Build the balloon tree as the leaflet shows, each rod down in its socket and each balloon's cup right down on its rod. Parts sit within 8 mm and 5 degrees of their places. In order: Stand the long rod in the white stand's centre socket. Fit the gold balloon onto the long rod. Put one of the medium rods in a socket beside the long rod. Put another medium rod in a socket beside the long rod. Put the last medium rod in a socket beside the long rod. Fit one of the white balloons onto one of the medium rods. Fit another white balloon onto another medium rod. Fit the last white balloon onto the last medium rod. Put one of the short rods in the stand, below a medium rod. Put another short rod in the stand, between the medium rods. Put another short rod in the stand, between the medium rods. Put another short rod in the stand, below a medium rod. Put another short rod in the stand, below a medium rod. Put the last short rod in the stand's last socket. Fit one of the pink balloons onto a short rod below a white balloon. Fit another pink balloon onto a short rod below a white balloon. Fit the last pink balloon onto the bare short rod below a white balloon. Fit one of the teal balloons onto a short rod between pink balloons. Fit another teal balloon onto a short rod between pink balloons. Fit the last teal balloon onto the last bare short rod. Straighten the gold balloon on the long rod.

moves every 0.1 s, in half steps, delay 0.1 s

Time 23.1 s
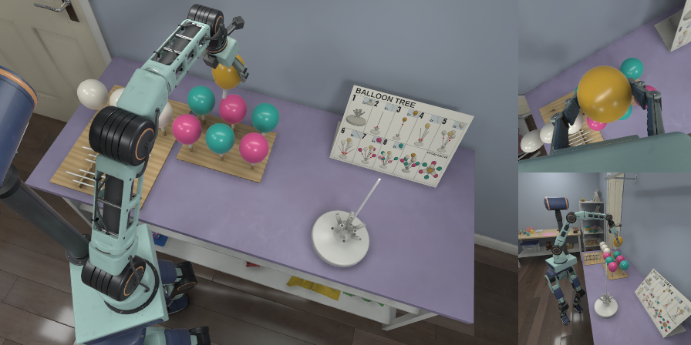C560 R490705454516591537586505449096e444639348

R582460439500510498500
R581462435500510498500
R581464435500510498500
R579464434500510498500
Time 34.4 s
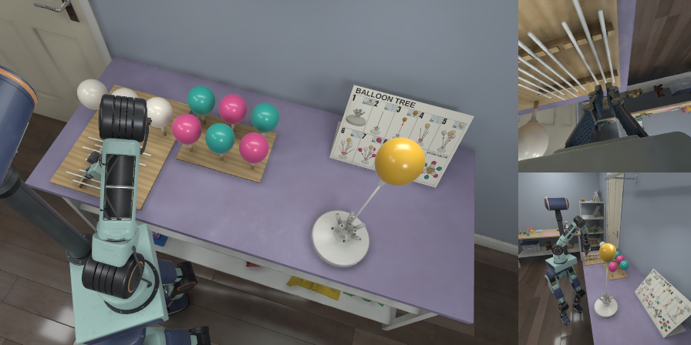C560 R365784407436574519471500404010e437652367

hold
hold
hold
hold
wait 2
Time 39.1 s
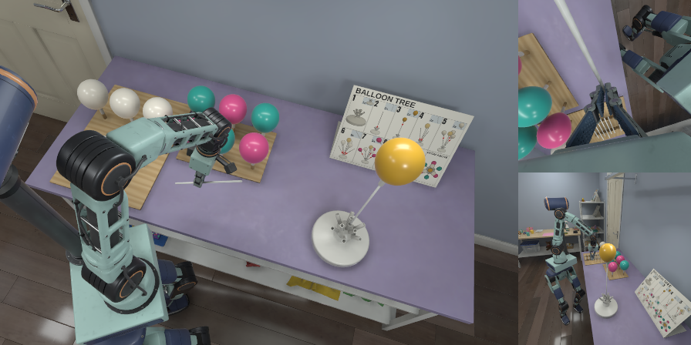C560 R469749382481598495468488406004e440630327

R611482487482498471500e510510533
R612484489480498471500
R612486491480498471500
R614488488483498473500
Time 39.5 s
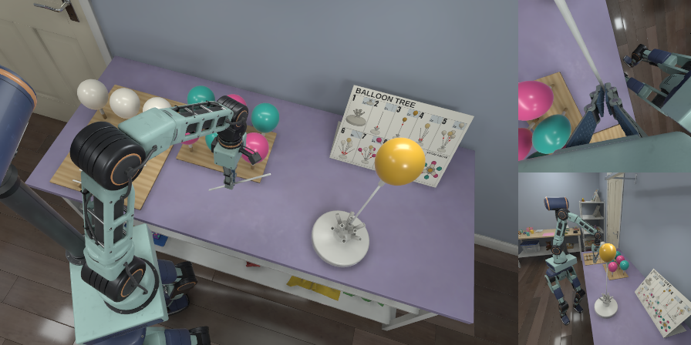C560 R493745379501598481466482408004e443632333

R614488490483498475500
R612490491483498475500
R613492492483498475500
R613492492485498474500
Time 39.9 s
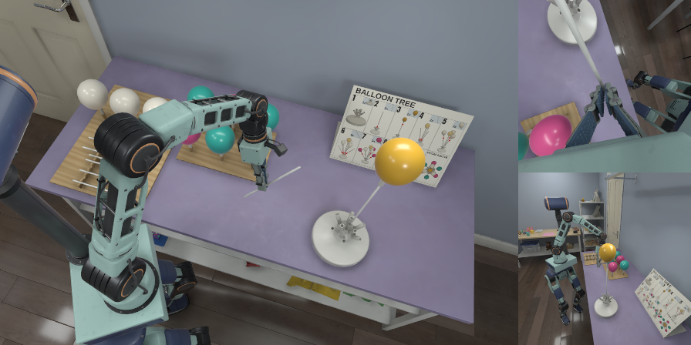C560 R517742377518593469463477410004e448637341

R615494492485498474500
R613496492485496476500
R611498493485496476500
R613498492487498476500
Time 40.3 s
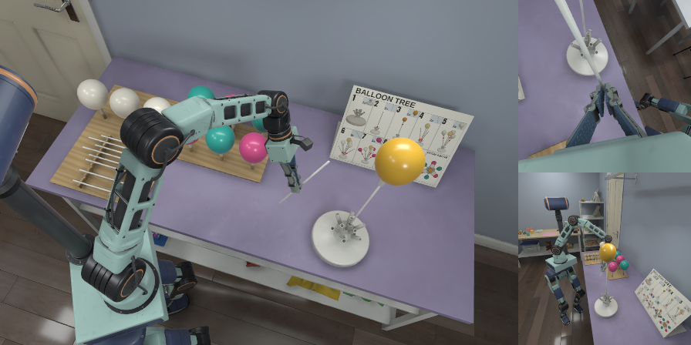C560 R542741375534585459460474412004e456645350

R615498492487498476500
R615498492486496478500
R613500492486496478500
R609500493488496478500
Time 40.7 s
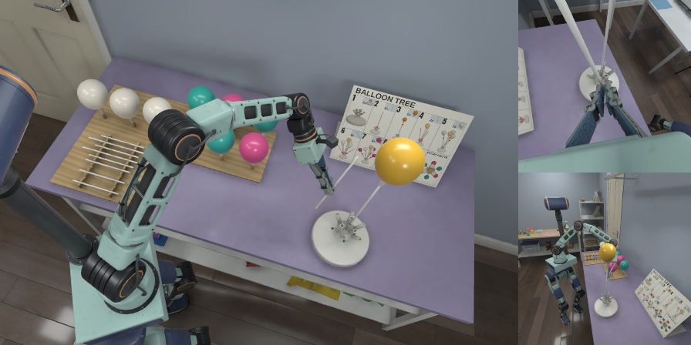C560 R566740373547574451457471415004e465656359

R598502493490496480500
R582502494491496483500
R555502498494498489500
R533500500497498493500
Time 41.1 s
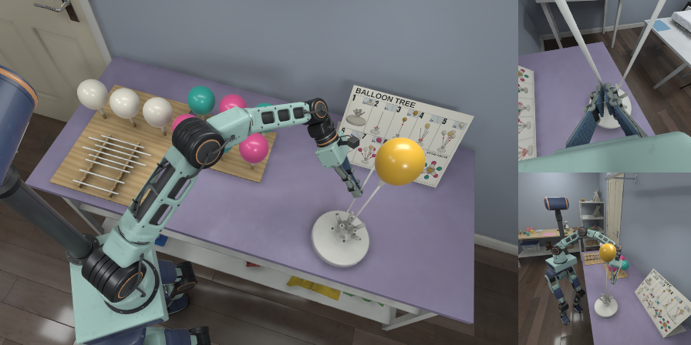C560 R586740372556564447454471416004e474668364

R516500499
hold
hold
hold
hold
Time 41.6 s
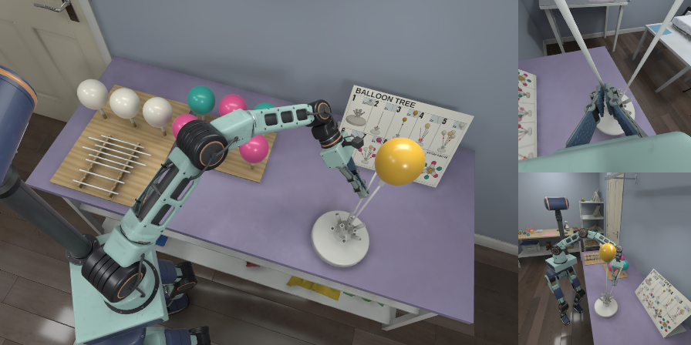C560 R589740371558562447454471416004e476671365

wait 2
R500506498498498500500
R499512494
R499516494
R499516494
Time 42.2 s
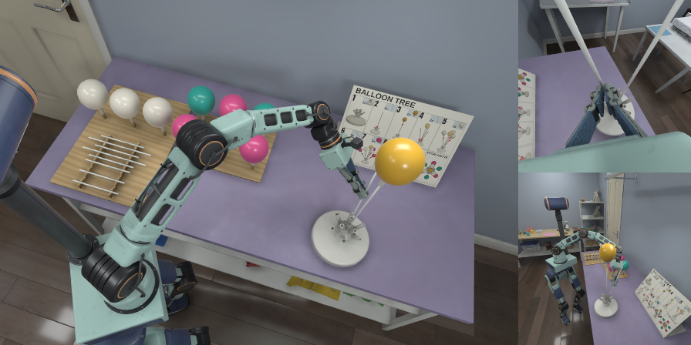C560 R588741371558562447455470416004e476671365

R499518496498500500500
R497520494
R497524494
R497526493
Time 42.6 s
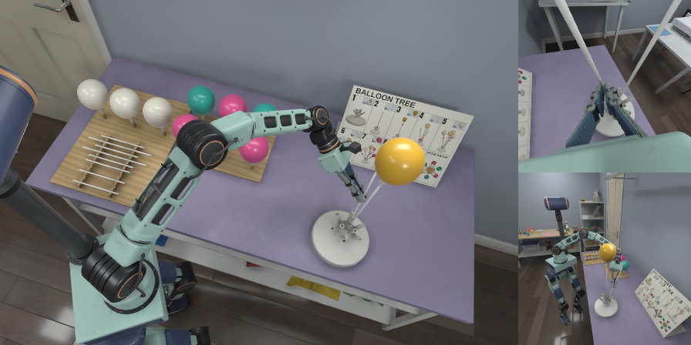C560 R588745370558561446455469416004e476672366

R497526493
R497526493
R499522494
R499518494
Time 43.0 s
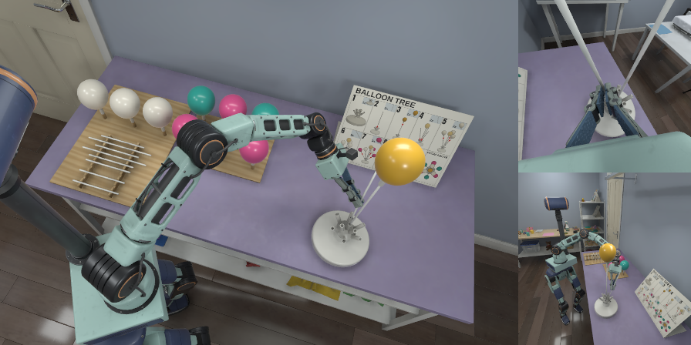C560 R587751368558561446455470416004e476673367

hold
hold
R500506500
hold
R500506498500500500511
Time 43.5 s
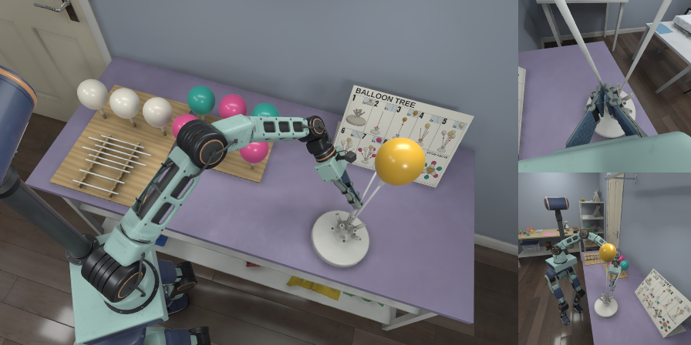C560 R587753368558561446455470416004e476674367

hold
hold
hold
R498498502
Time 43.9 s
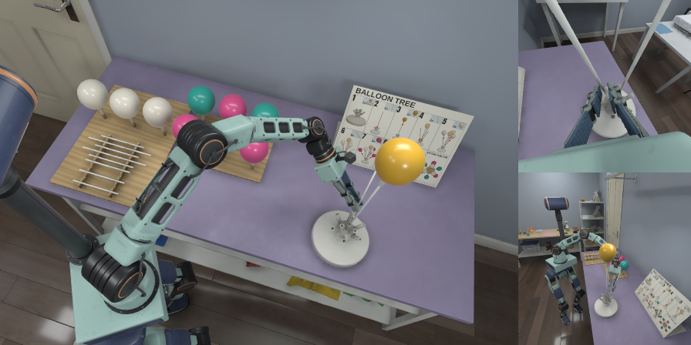C560 R587754367558561446455469416017e476674367

R492490510
R483482516
R474474523
R466466527502500502500
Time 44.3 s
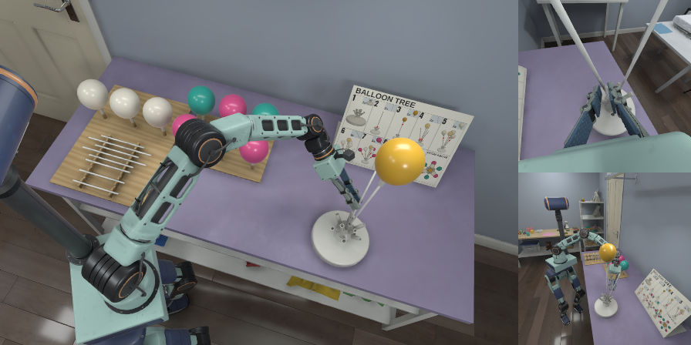C560 R585752369559561447455470416017e474673367

R447462533503500504500
R430460536503500506500
R413466537506500509500
R404474531507502515500
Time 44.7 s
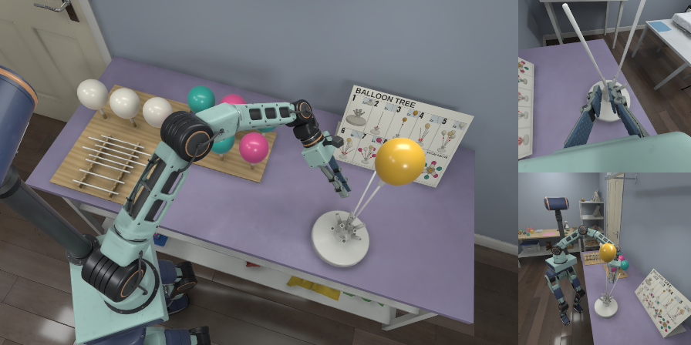C560 R574744376558563448456470415017e466665367

R395482524510502518500
R392490521510502518500
R390496519510502520500
R389500517511502524500
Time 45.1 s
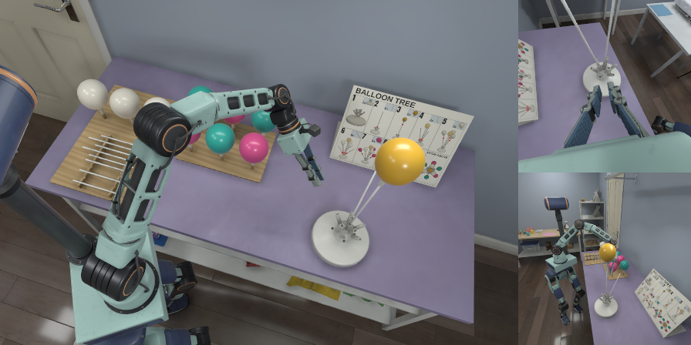C560 R552739382550573453459472413017e456654362

R391504515513502524500
R389506515513502524497
R391508517513502526500
R391510517514502528500
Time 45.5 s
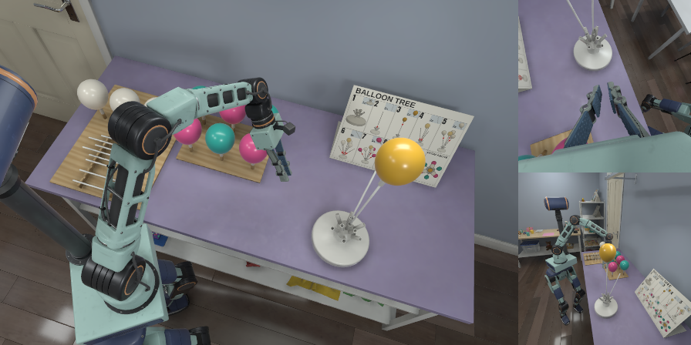C560 R528740386537584460463474411015e448644354

R391510517514502528500
R388512520514502528500
R390514521514502528500
R392514523516502530503
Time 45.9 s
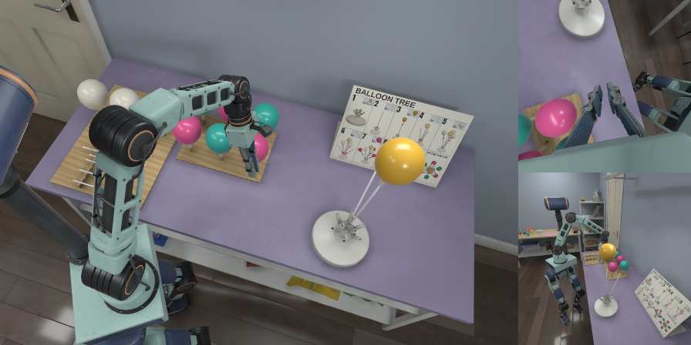C560 R504742390519593469467476408014e444639347

R392516523516502530503
R393518525516502530496
R392520529516502530500
R396522530514502528500
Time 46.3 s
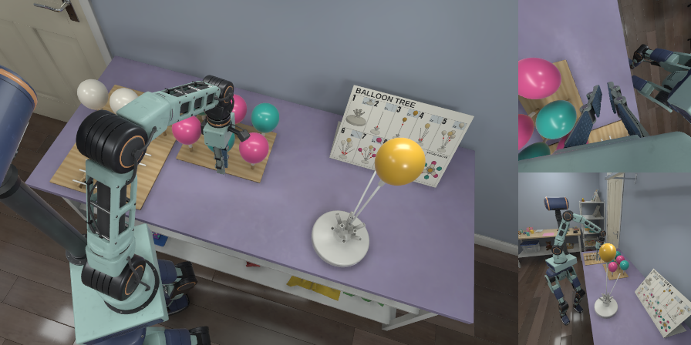C560 R480746395499598480471481406017e441636342

R396524532514502528500
R398524532516502528500
R396526532516502528500
R399528534513502526500
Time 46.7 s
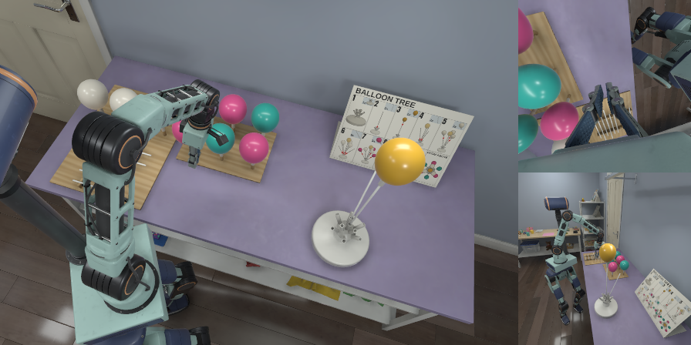C560 R458751401480597490473485405010e440635341

R401532537513502524500
R399536538513504524500
R403536537512504522500
R404536539512502520500
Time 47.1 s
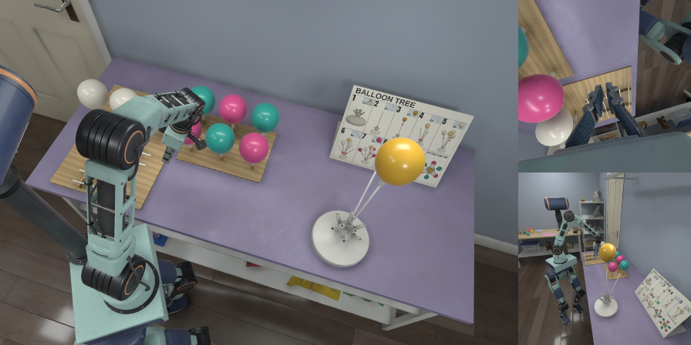C560 R436757409463593500474489404010e441637344

R406536539512502518500
R406538539512502518500
R404540539512502518500
R406542541509504517500
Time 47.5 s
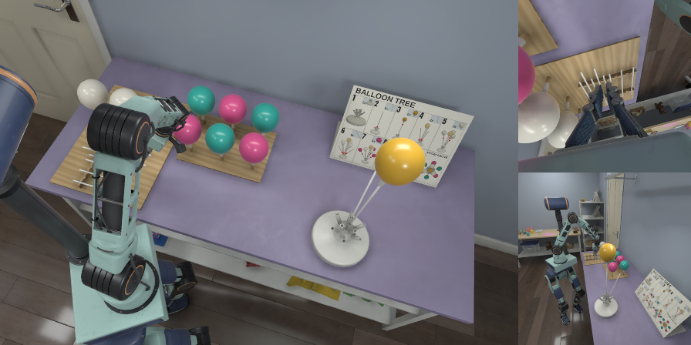C560 R414765417451587507474493404010e442641352

R406542541509504515500
R406544543511504514500
R408544540511504512500
R410542540508504511500
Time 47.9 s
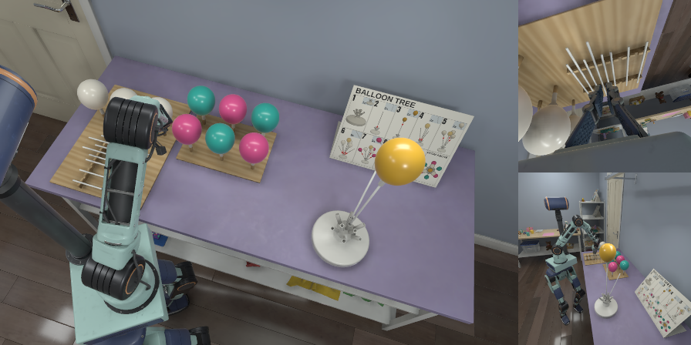C560 R394775426442580513473496404010e444649363

R421536536508504509500
R434532529505504507500
R457522521505502505500
R472512514505502503500
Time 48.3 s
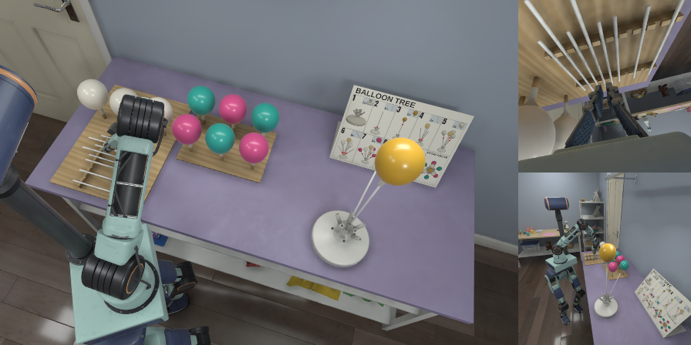C560 R377783433437576518471499404010e444659373

R489506508
hold
hold
hold
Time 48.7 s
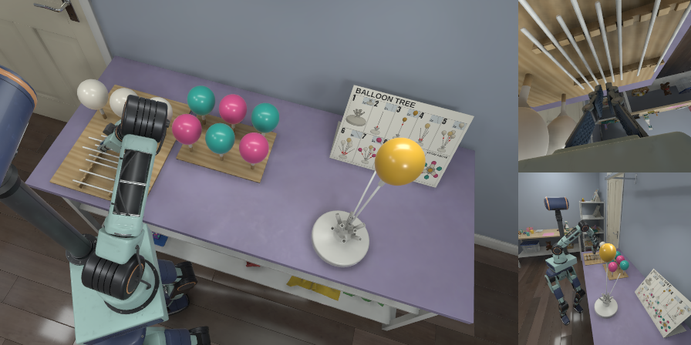C560 R373785435436574520471500404010e444662375

hold
hold
hold
R502514500
R502528500498500498500
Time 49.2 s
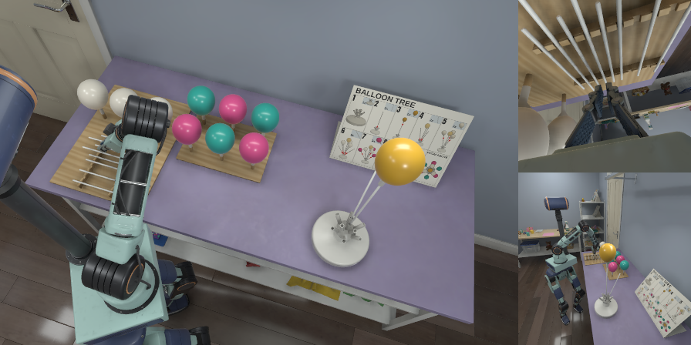C560 R373785435436574520471500404010e445662375

R500538500
R500540498
R500534500
R500524502
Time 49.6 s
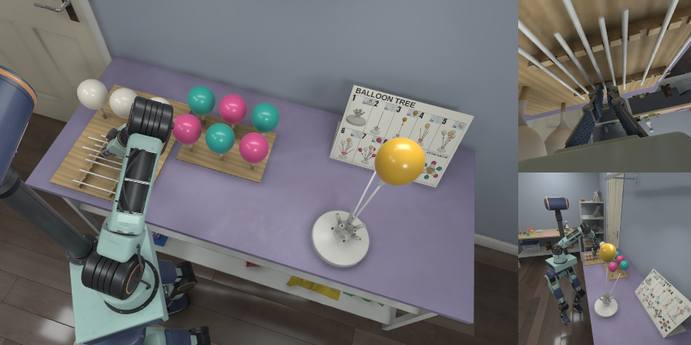C560 R373793434437575519471499404010e446668379

R500516500
hold
hold
R500500500
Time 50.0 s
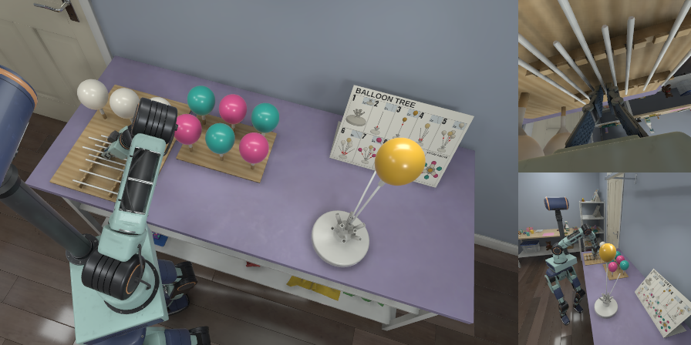C560 R373796435437575519471499404010e447671380

R500500500500500500490
hold
hold
hold
hold
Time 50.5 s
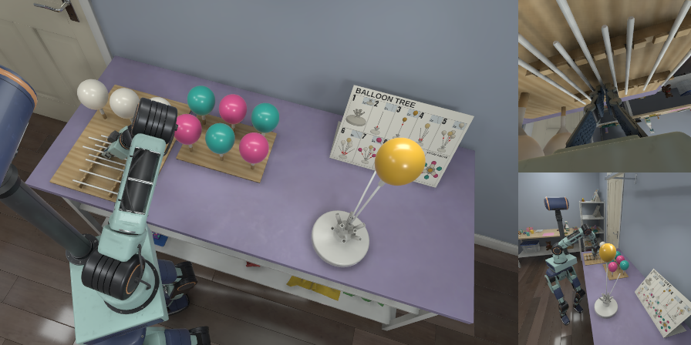C560 R373796435437575519471499404005e447671380

hold
R500494500
R500480500
R507462495
R522444486500502500500
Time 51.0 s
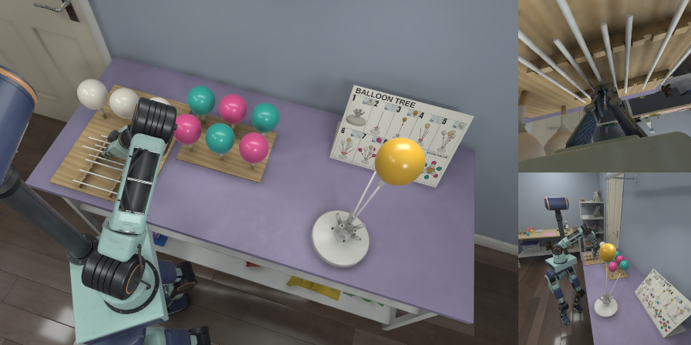C560 R373794435436575519471500404004e447670379

R544436473500502498500
R562438464499504496500
R577444457497504494500
R584452451497504494500
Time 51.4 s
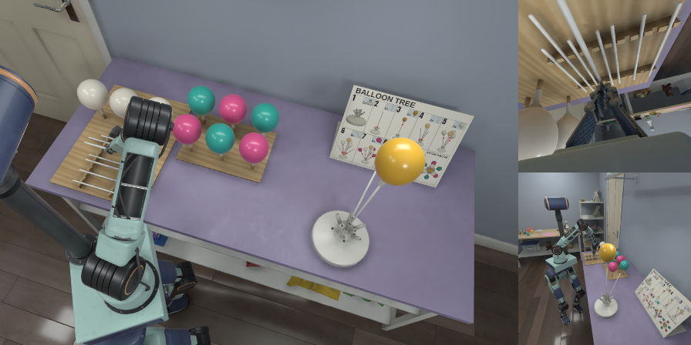C560 R382781429438576521468501405004e448656368

R588456450497504493500
R590460450497506493500
R590464450494506491500
R590466450494504491500
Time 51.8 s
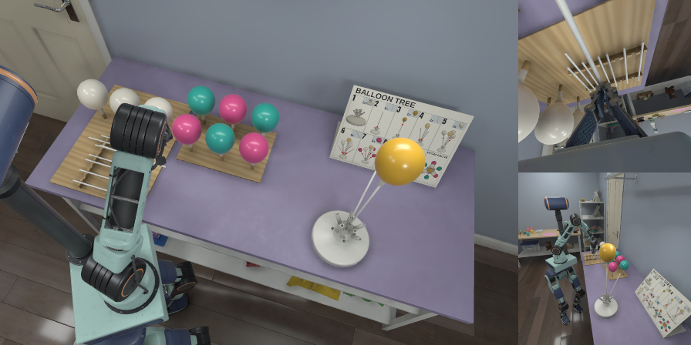C560 R401771419443579523464501407004e449643352

R594466449494504489500
R594468449493506487500
R594470451491506485500
R595472453491506483500
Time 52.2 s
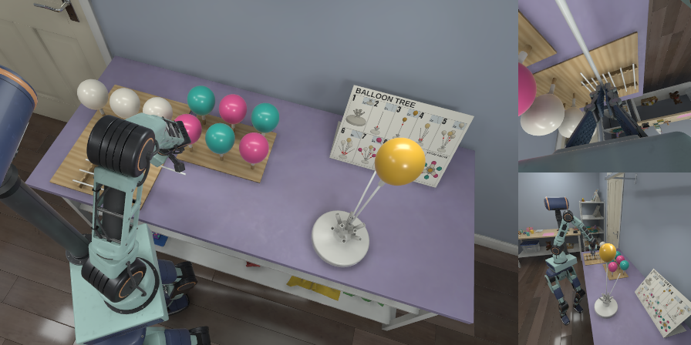C560 R421763408451584523459501409004e445635338

R597472455490506482500
R599472454488506480500
R601472456488506478500
R601474456487508476500
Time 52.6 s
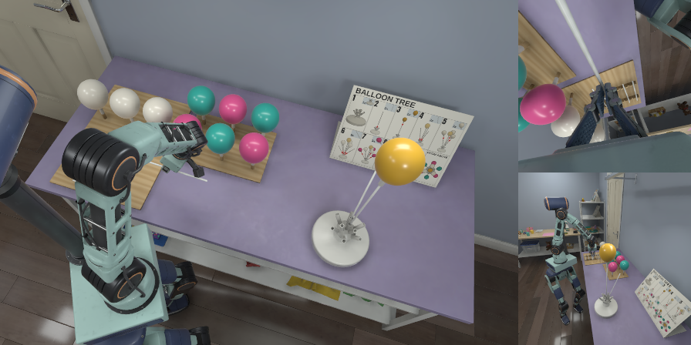C560 R441756398463591519455500411004e441631328

R601474456485508474500
R602476458483508473500
R605478461482508471500
R605478463482508469500
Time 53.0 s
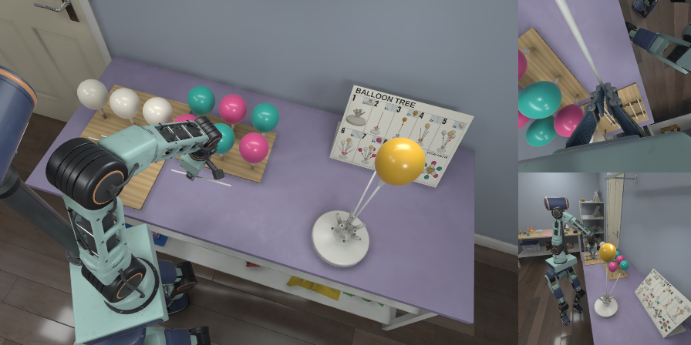C560 R463751388480597511450500413004e437629322

R607478461481508465500
R603482464481508465500
R604482468481508465500
R604484468481508465500
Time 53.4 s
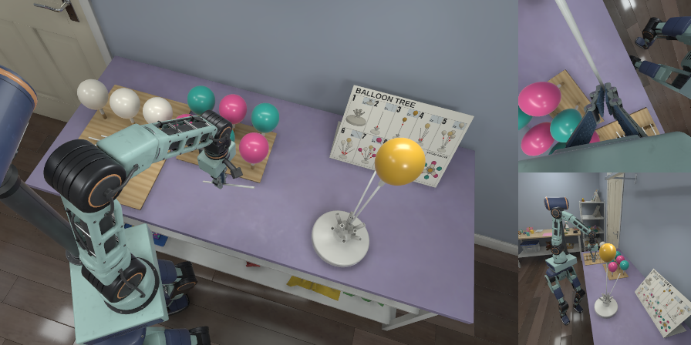C560 R485746379503600499445501417004e437629321

R602486468483508465500
R600486468483508465500
R600486470483508465500
R602490470483508465500
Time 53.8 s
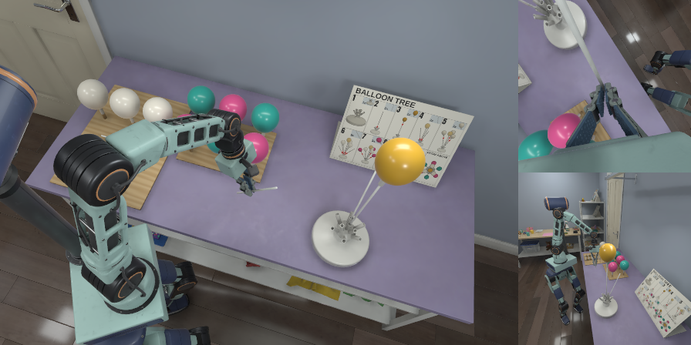C560 R507743372527595485440504420004e440630325

R603490472485508462500
R605492472485508462500
R606494471483508465500
R609496473483508465500
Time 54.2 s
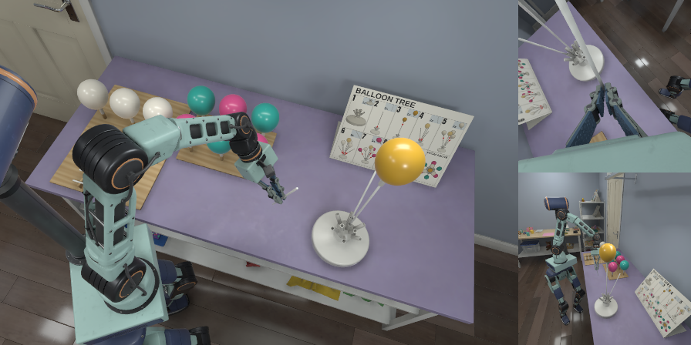C560 R529740365549582472437511423004e445633332

R611498474485508464500
R611500474485506464500e530542570
R602502478486504468500
R588502483488504472500
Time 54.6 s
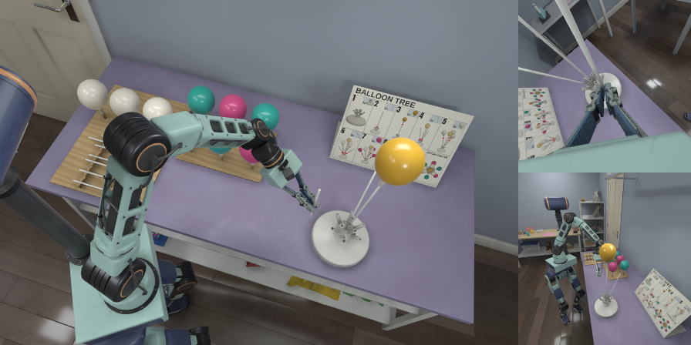C560 R552740359564565459435517426004e452640345

R567500487492504479500
R546502493495502487500
R522502498497500493500
R508500498
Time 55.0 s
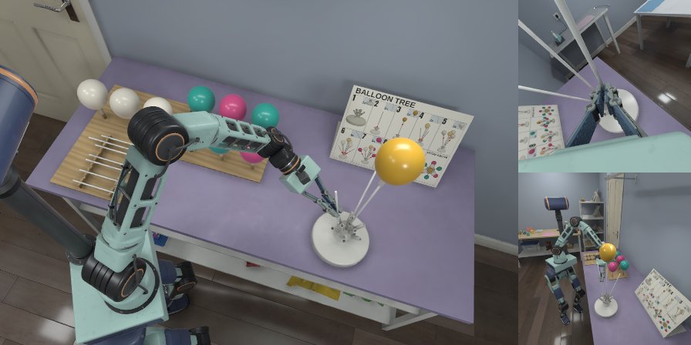C560 R567740356572552453436522426004e458648354

R502500502500498498500
hold
R500500500
hold
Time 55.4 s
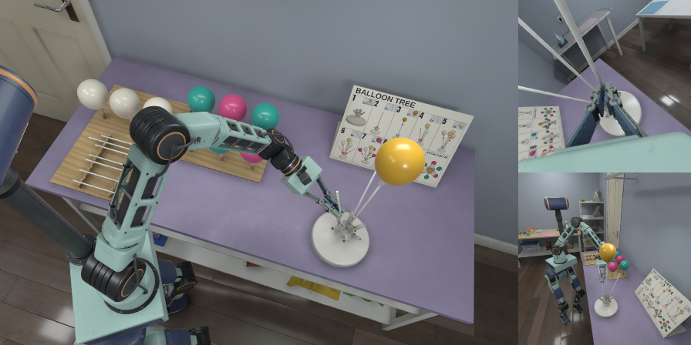C560 R568740356573550453437522426004e458649355

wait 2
R502506500
R504512499498500500500
R504516501
R504516501
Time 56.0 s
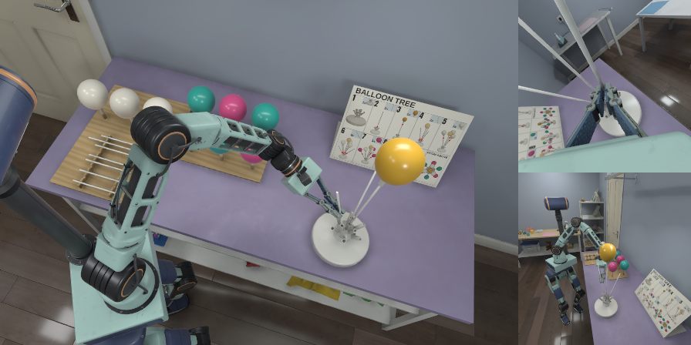C560 R568742355573550453437522426004e458650356

R504516501
R506518501
R508522500
R508526500
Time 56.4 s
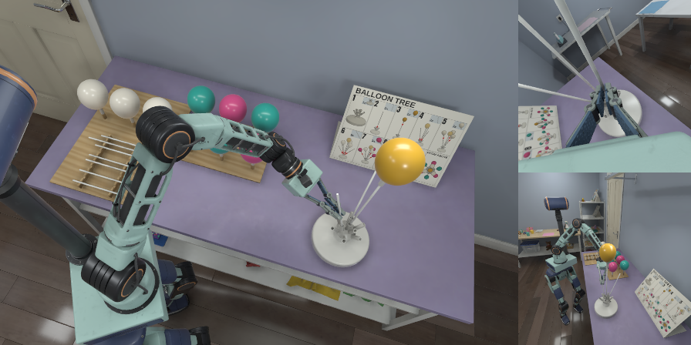C560 R569745356573549453437522426004e460652358

R509528502
R509528502
R506522501
R504518501
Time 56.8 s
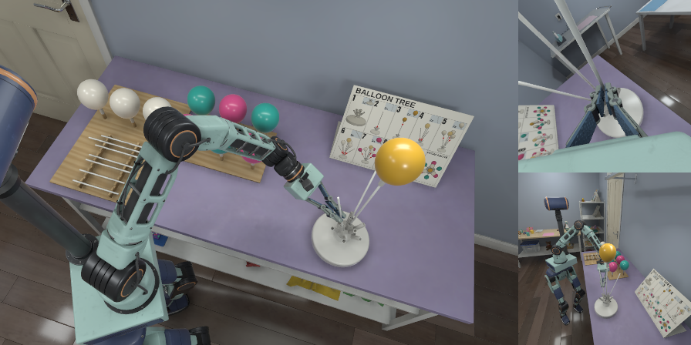C560 R571751356573549452437521426004e463656361

hold
hold
R502504502500500500511
hold
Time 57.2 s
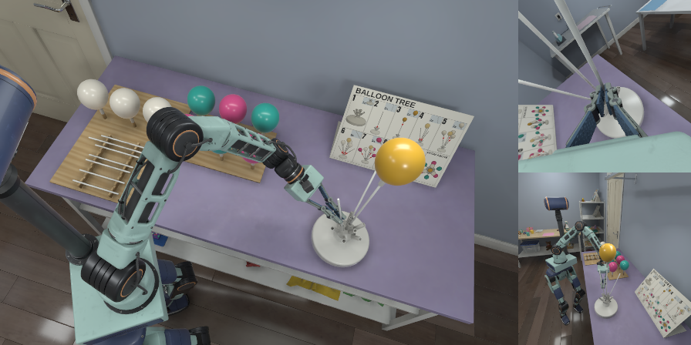C560 R572753356573549452437522426004e463657362

hold
hold
R496498501
R489494506
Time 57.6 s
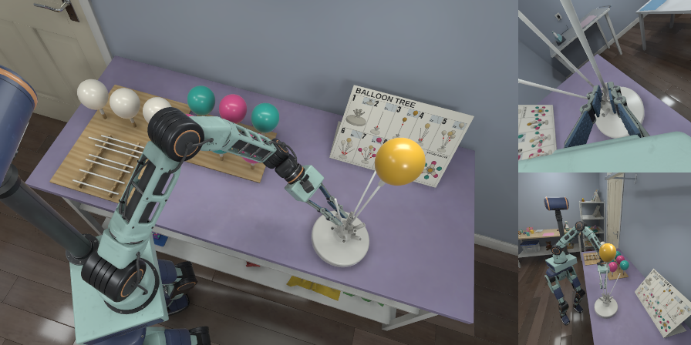C560 R572754356573549452437522426017e463658362

R480486514
R467478521
R458474524
R441468532501498504500
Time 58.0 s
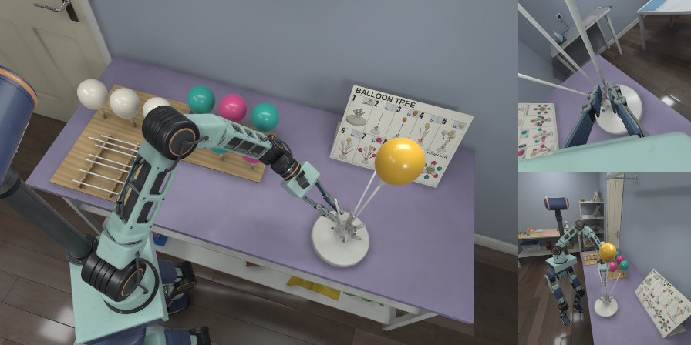C560 R568751359573549452437522425017e460655362

R428464538503498507500
R412468539505498513500
R404474539506496519500
R399480536509496525500
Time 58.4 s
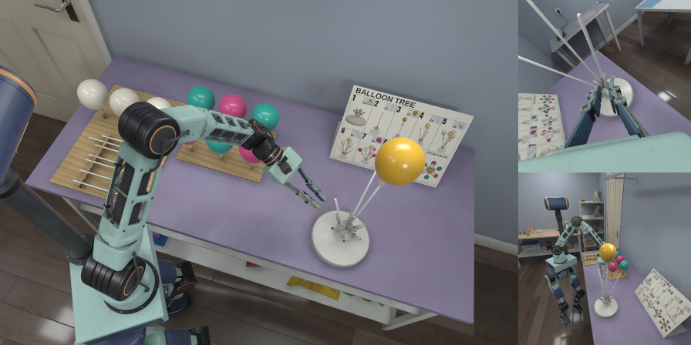C560 R552744367571554455437520425017e451647356

R395486535512494528500
R394494533512494532500
R394498533511494535500
R396502532513492536500
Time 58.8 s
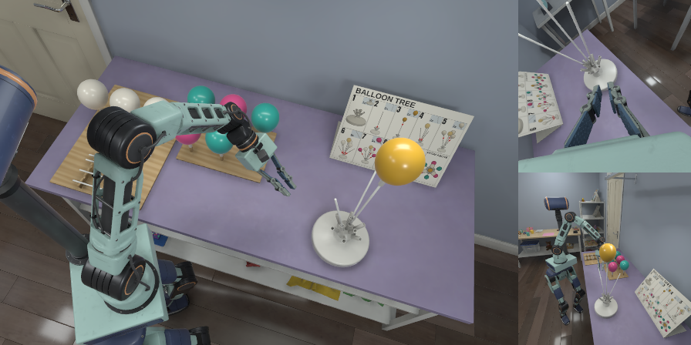C560 R529740375561571464438514423017e444638345

R398506530513492536497
R398508532513492536500
R399510534513492536496
R399512534515492538500
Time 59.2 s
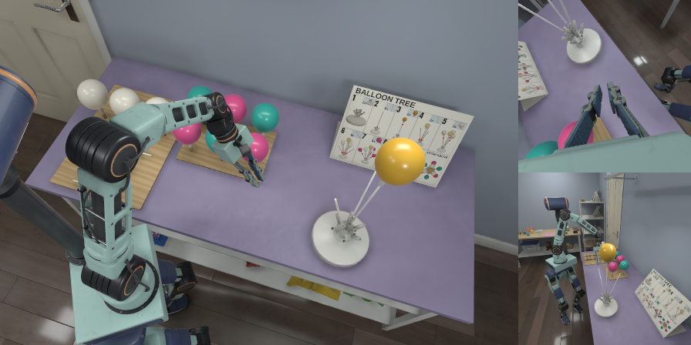C560 R507741382543587475441506420014e439633335

R399512536515492538500
R400514540515492536500
R398518542515492536500
R400520542515492536503
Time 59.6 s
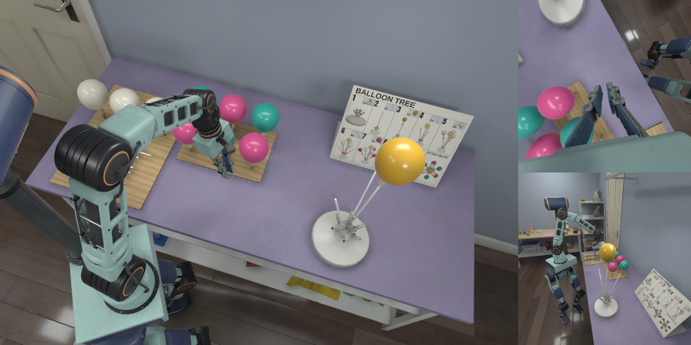C560 R485744390520597487445500416013e437631330

R400522544515492536503
R399526546515492536497
R401526546514492532500
R401528546514492530500
